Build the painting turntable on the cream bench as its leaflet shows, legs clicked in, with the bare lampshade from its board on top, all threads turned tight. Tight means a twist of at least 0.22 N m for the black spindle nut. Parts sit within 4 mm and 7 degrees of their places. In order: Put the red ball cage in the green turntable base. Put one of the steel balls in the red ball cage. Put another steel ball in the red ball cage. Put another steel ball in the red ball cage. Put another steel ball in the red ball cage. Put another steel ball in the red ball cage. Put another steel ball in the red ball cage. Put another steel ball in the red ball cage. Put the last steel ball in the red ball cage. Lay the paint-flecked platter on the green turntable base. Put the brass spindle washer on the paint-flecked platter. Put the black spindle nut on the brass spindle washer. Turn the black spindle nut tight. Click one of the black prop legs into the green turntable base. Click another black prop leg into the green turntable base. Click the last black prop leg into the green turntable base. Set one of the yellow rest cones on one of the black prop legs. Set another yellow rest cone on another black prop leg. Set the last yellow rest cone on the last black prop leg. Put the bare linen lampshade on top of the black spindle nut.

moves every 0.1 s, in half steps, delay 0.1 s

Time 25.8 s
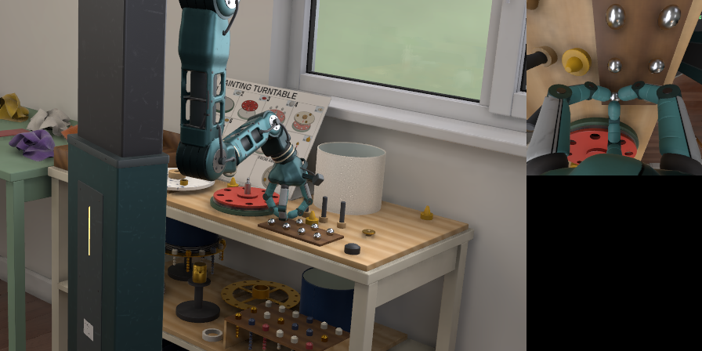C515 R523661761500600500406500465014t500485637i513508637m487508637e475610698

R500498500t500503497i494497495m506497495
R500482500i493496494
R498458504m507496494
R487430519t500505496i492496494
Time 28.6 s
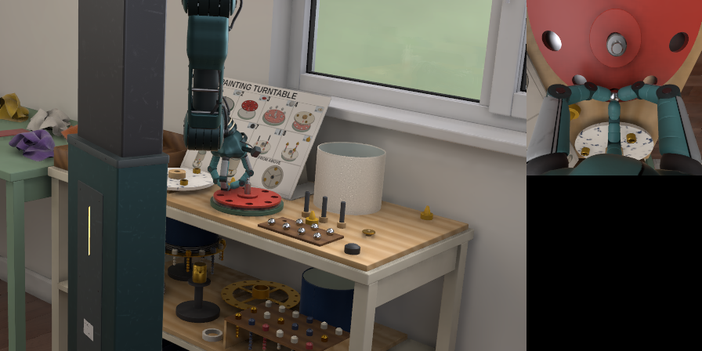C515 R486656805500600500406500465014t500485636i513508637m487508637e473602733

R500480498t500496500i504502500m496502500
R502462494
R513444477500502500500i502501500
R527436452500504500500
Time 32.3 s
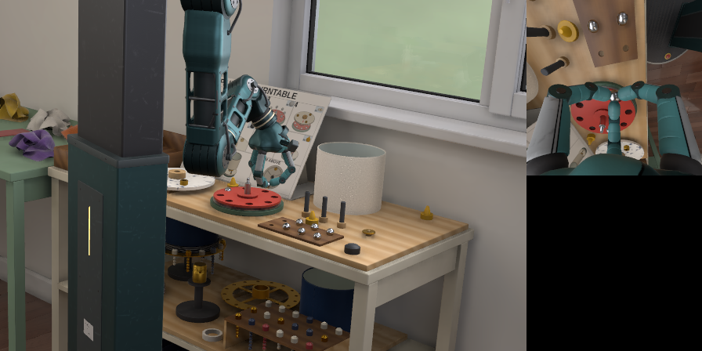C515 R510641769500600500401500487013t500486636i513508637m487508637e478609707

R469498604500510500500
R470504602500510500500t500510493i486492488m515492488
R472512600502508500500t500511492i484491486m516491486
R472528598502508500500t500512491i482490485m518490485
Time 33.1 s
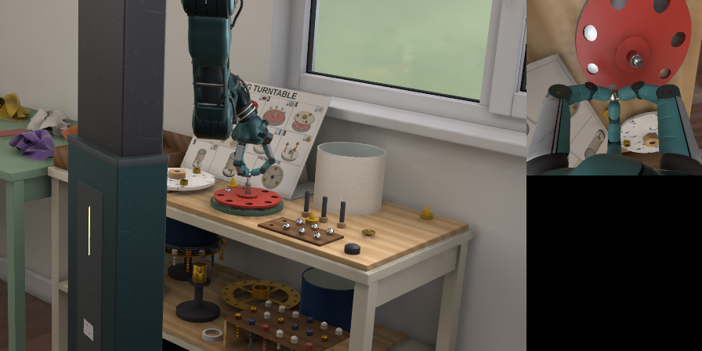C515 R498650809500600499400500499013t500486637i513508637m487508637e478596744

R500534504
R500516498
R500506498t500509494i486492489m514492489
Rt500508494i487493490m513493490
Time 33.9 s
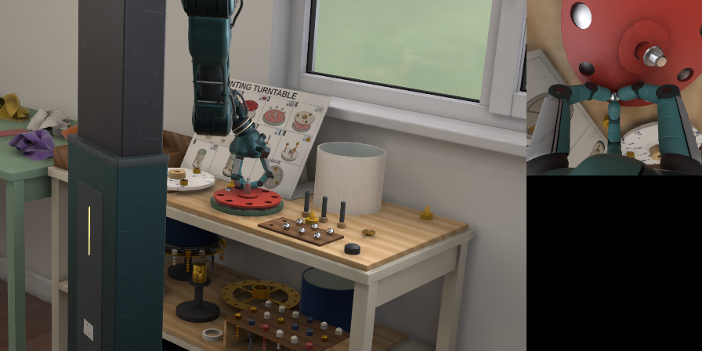C515 R498657811500600500400500499013t500486637i513508637m487508637e477596744

R500496500t500498500i501501500m499501500
R500494500t500498500i502501500m498501500
R500480500t500495500i504502500m496502500
R504466496
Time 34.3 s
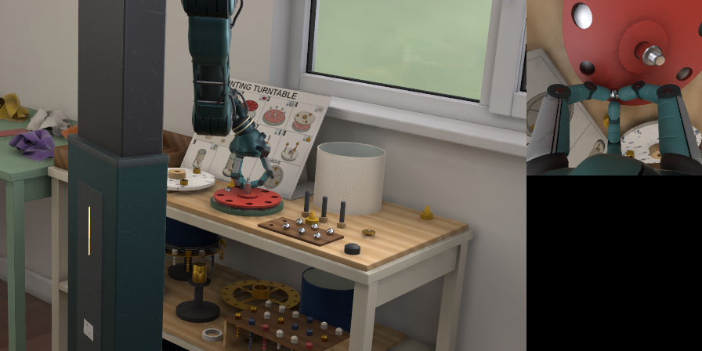C515 R498656811500600500400500499016t500484637i514508637m486508637e477596744

R525452486500498500500t500498500
R550448469500496500500
R573458456500492502500
R585476447498490502500
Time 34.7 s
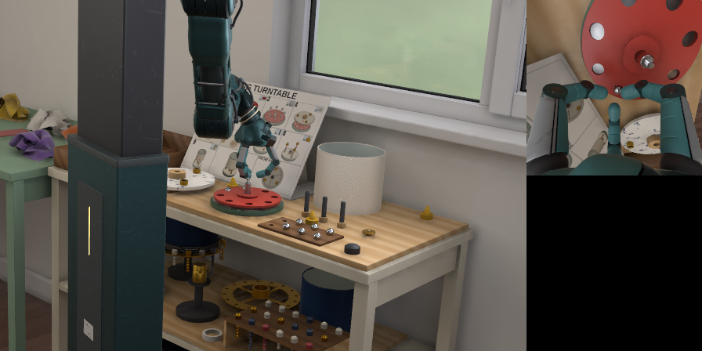C515 R505646807500600501400500497022t500481637i517510637m483510637e481599740

R590490441498488500500
R588496435500488498500
R577500425500488500500
R561500414500488500500
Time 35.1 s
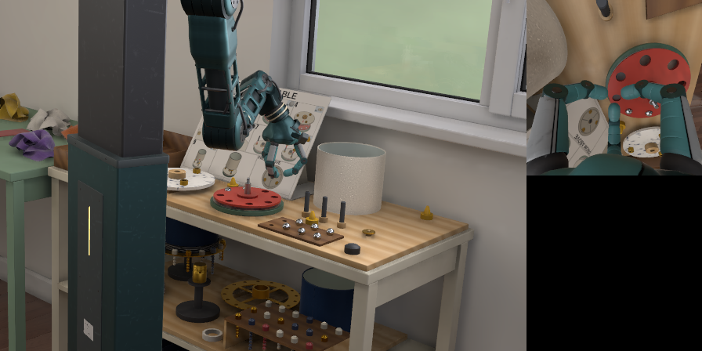C515 R523644794500600500401500488022t500481637i517510637m483510637e486603729

R542500404500488498500
R524502397500490498500
R513508395500490500500
R507516394498490500500
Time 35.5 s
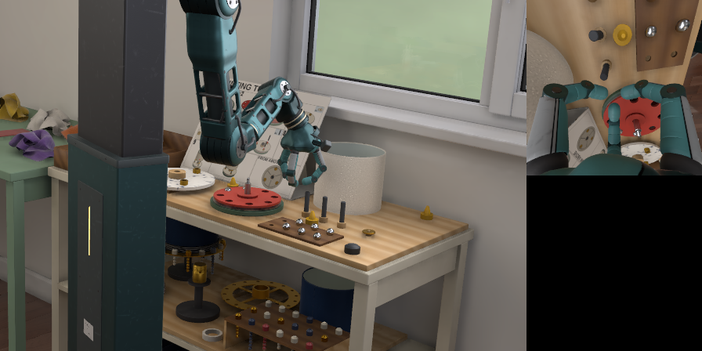C515 R531644776500600500402500481022t500481637i517510637m483510637e485607717

R506532404498490500500
R505548422500492500500
R503552452500496500500
R501544478
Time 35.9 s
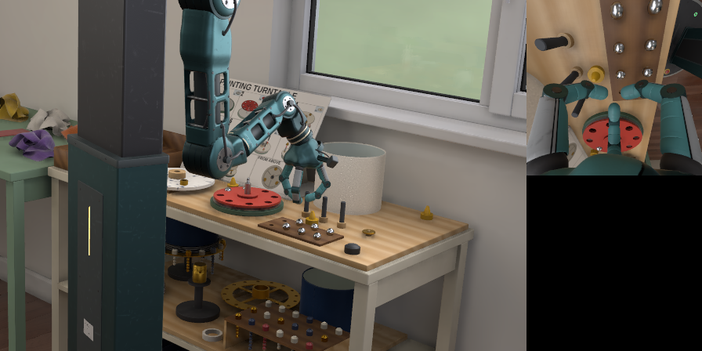C515 R532651755499600500403499474022t500481637i517510637m483510637e476610699

R500526496
R500510500
hold
hold
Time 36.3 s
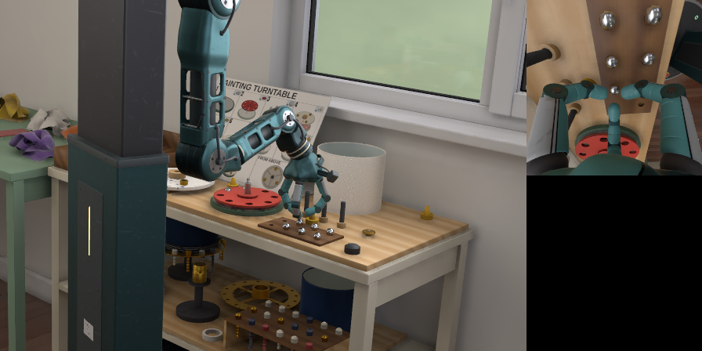C515 R532656754500600500403500474022t500481637i517510637m483510637e475610698

R500510500
R500520500500498500500t500504500i497498500m503498500
R498524500t500506500i495497500m505497500
R498522500
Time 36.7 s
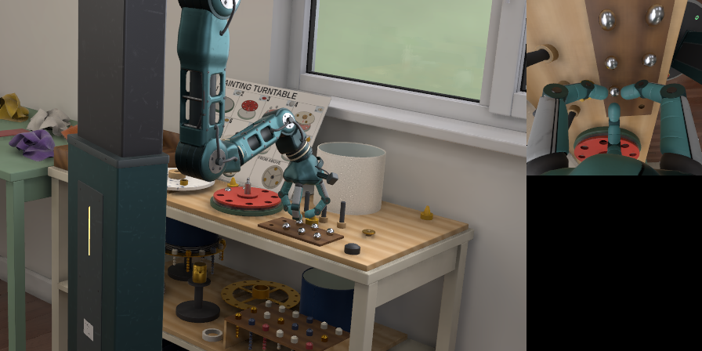C515 R532658754500600500404500473021t500482637i517510637m483510637e475610698

R500514500t500505499i495497499m505497499
Rt500501499i497499498m503498498
Rt500507494i490494492m510494492
R500500500t500512490i484491485m516490485
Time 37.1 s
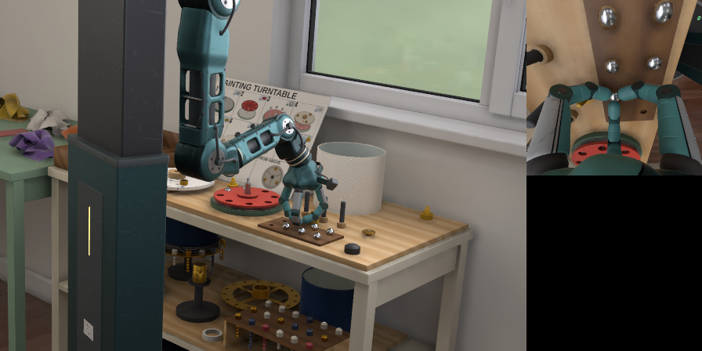C515 R532661754500600500404500473013t500486637i513508637m487508637e475609697

R498484500t500513490i482489484m518489484
R494464500
R472446504500496498500
R445440509500492500500
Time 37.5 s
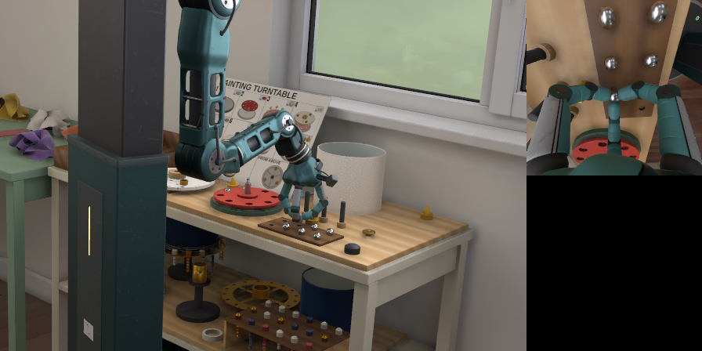C515 R532657754500600500404500473013t500486637i513508637m487508637e475610697

R419452511500488500500i482490485
R403470514500486500500
R395488520498486502500
R394496526500484502500i483490485m517490485
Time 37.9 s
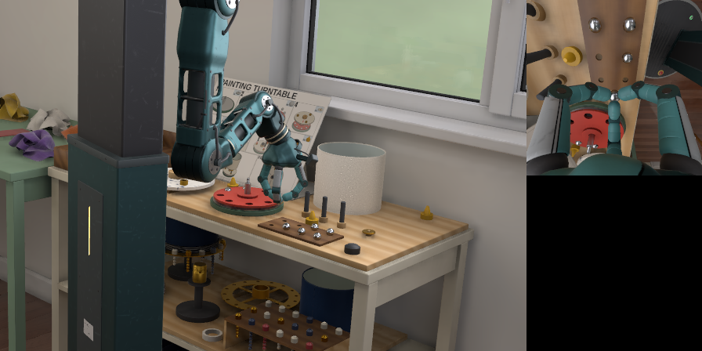C515 R514647757501600500406501465013t500486637i513508637m487508637e473609691

R401500544500484502500
R412502563500482502500
R429502582500482502500
R442502593500484502500
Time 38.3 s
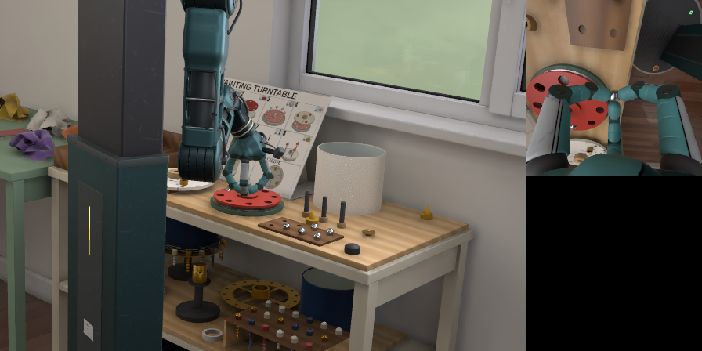C515 R494647767501600500411501454013t500486637i513508637m487508637e476610698

R450506601500486502500
R456514597500486502500
R465528578502488502500
R477538555502490502500
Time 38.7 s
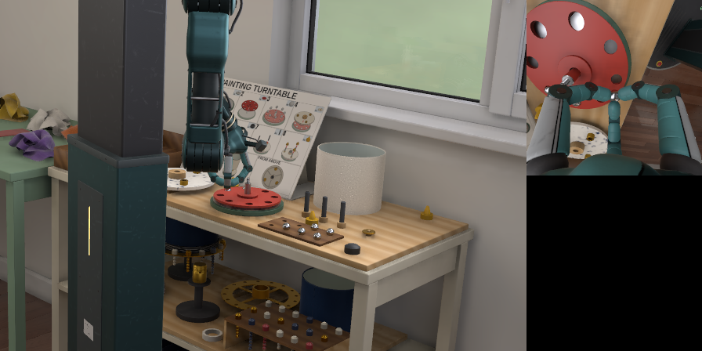C515 R484649787500600499417500445013t500486637i513508637m487508637e474608714

R486538527
R496528508
R500514500
hold
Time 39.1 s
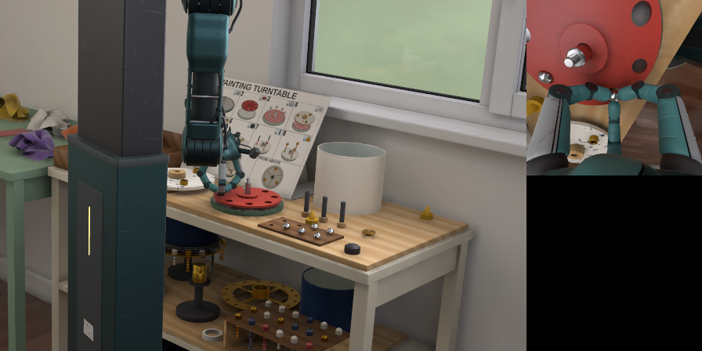C515 R482656792500600499419499442013t500486637i513508637m487508637e474608716

hold
Rt500509493i487492489m513492489
R500498500t500503498i495497497m505497497
Rt500499500i501500500m499500500
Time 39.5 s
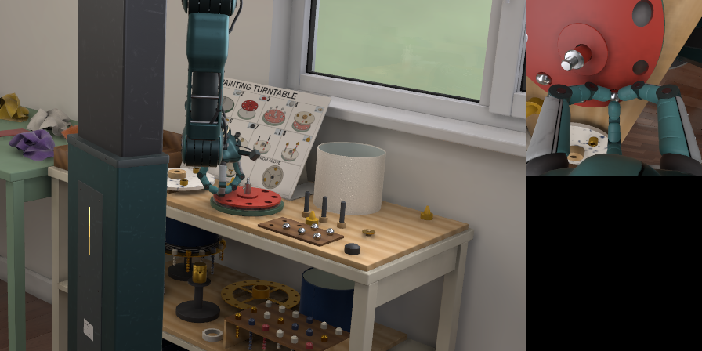C515 R482656792500600500419500442013t500486637i513508637m487508637e474608716

R500494500t500498500i501501500m499501500
R500484498t500497500i502501500m498501500
R500474492500502500500t500495500i504502500m496502500
R508472464500508500500
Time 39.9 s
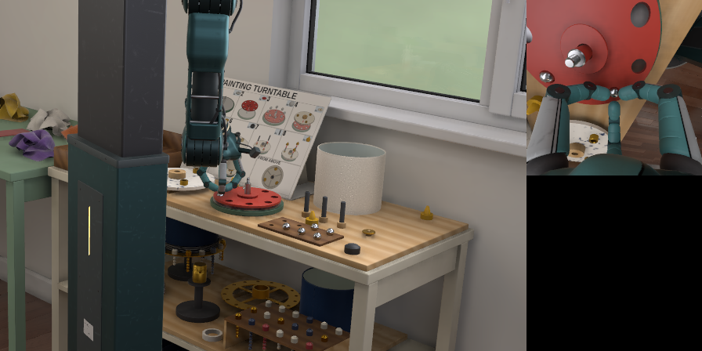C515 R482654792500600500418500442017t500483637i515508637m486508637e474608716

R516476431500514498500t500498500i502501500
R522486403498520500500
R525492393498522500500
R535498392500524500500
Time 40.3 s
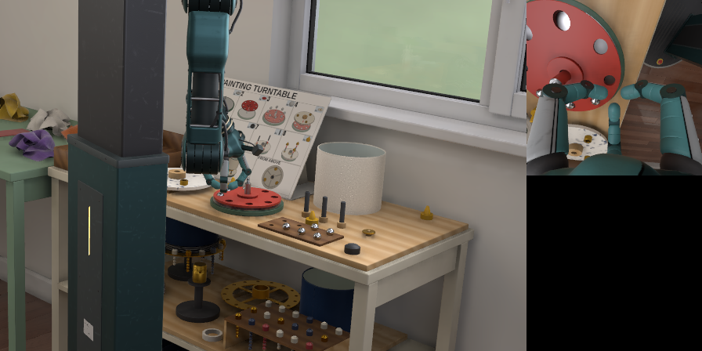C515 R486650774500600500412500453022t500481637i517510637m483510637e475609702

R544502397500526500500
R562504412498528500500
R581504425498526500500
R596504442498524498500
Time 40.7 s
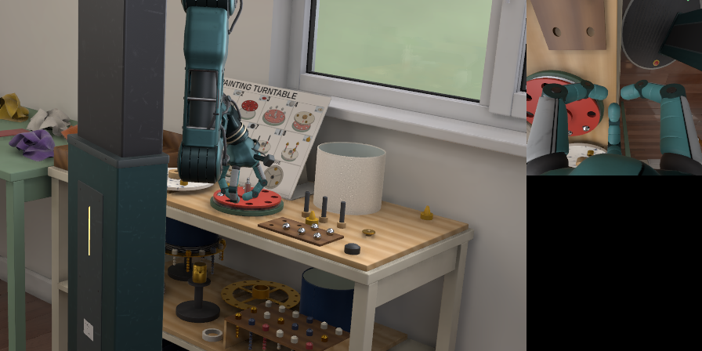C515 R498650755499600500404500471022t500481637i517510637m483510637e474609686

R603506454498524498500
R602512464498524498500
R596516470500520498500
R567522480500514498500
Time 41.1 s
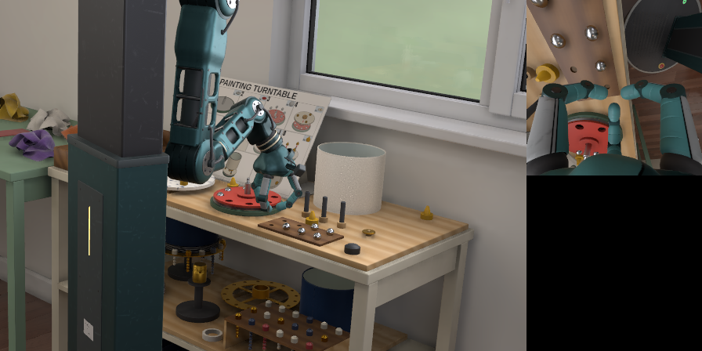C515 R517652747499600500401499486022t500481637i517510637m483510637e470608686

R539526488500508498500
R514518497
R504506500
hold
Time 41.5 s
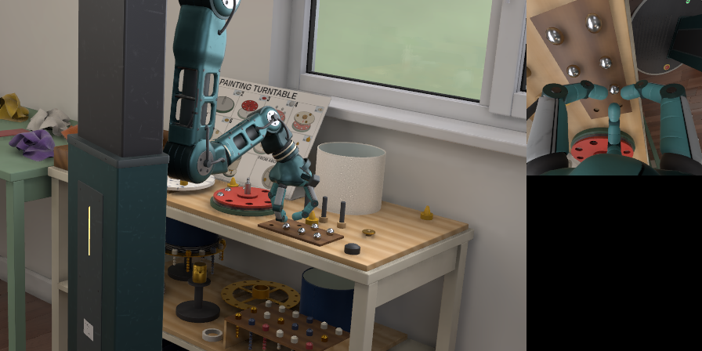C515 R524656744500600500400500491022t500481637i517510637m483510637e469609689

hold
R502510500
R502520500t500504500i497498500m503498500
R500524500t500506500i495497500m505497500
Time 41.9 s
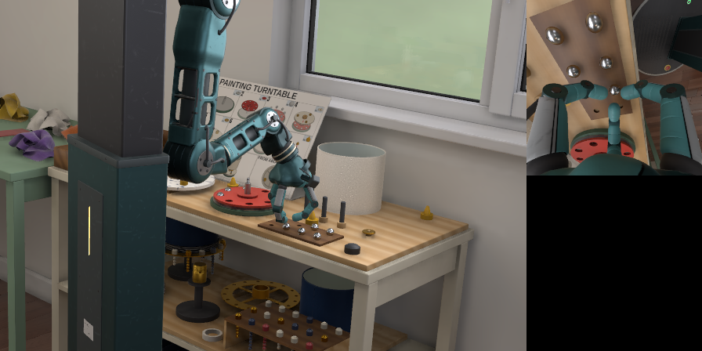C515 R524658744500600500400500491021t500481637i517510637m483510637e469609689

R500522500
R500514500t500504500i495497500m505497500
R500506500t500501499i497498498m503498498
Rt500507495i489494492m511494492
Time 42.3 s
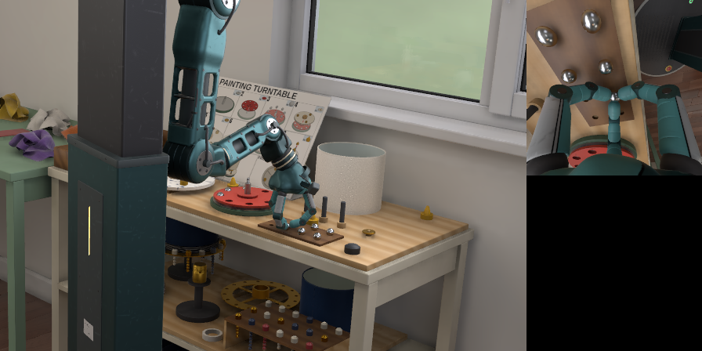C515 R524661744500600500400500491013t500486637i513508638m487508638e469609689

R500502500t500512490i483490484m517490484
R500490502t500513490i481489483m519489483
R497476510
R492470538500496500500t500512491i482490484m518490484
R486472569500492500500i482490485m518490485
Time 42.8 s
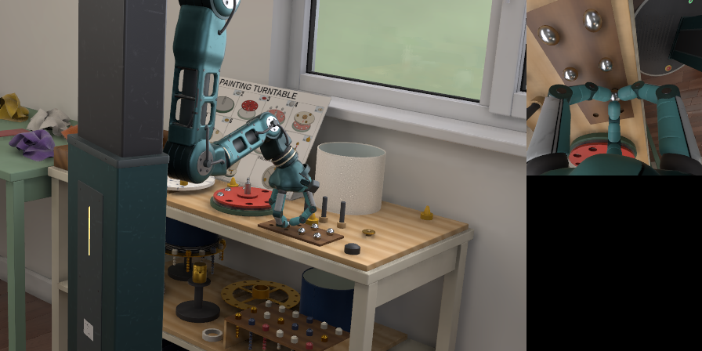C515 R524658746500600500400500490013t500486636i513508637m487508637e471609690

R480478595498488500500i483490485m517490485
R477482607498486500500t500511491
R477486611500486500500i483490486
R477490611502486502500t500511492m517491486
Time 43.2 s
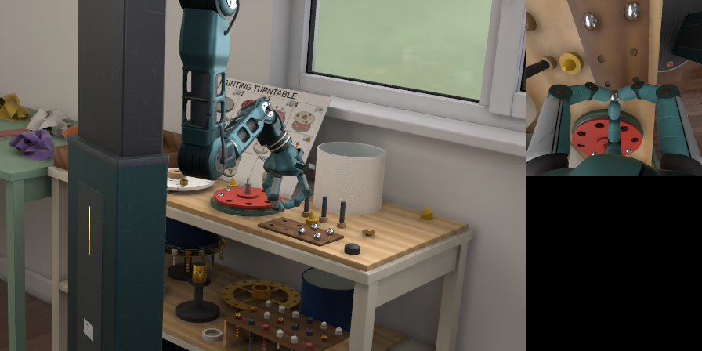C515 R520653766501600499402501482013t500486636i513508637m487508637e478609705

R477492611502486502500
R475492613502488500500
R475496613500488500500
R477500609500486500500
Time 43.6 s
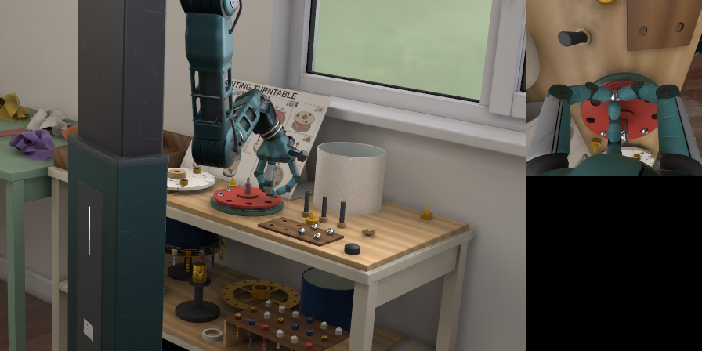C515 R515652789501600499404501473013t500486636i513508637m487508637e482605724

R482508589502488500500
R486514565502492500500
R492520534
R497522510t500510492i484491486m516491486
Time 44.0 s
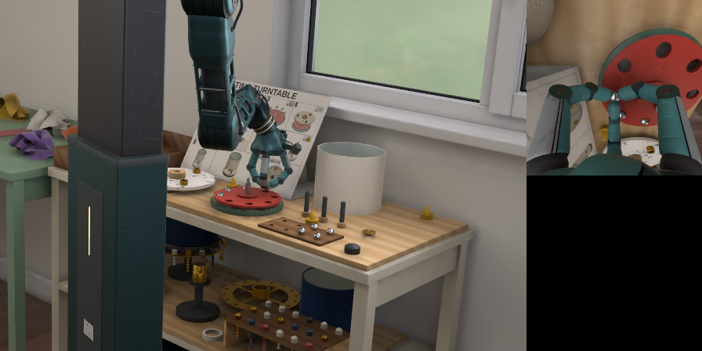C515 R511654805501600499406500466013t500486636i513508637m487508637e482601735

R500516498
hold
hold
hold
